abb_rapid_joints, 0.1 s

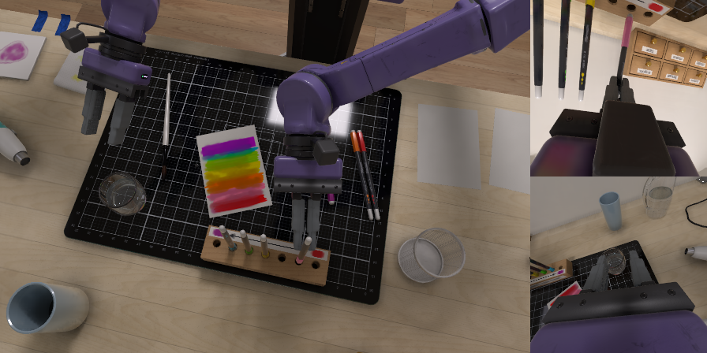R joints 161 40 13 127 -122 -46 -60, 579 -291 933, 84 -12 -53, -14 -99 0, 39. L joints 119 14 56 93 -110 -80 -50, 676 66 930, 89 18 -41, -20 98 0, 8. Torso joints 601. Base. Camera 791 46 1499, -33 -10 -94, -24 97 -2
T_ROB_R: MoveAbsJ [161.2,40.2,13.1,126.5,-122.5,-46.2,-60.3], vmax, fine, tool0;
T_ROB_R: g_MoveTo 39.4;
T_ROB_L: MoveAbsJ [119.1,14.3,56.1,92.9,-110.0,-79.7,-49.8], vmax, fine, tool0;
T_ROB_L: g_MoveTo 8.4;
Set_torso [601.0];
Set_base [0.0,0.0,0.0];

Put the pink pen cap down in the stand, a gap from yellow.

T_ROB_L: MoveAbsJ [118.7,14.3,55.9,92.7,-110.3,-79.5,-49.6], vmax, fine, tool0;
T_ROB_L: g_MoveTo 0.0;
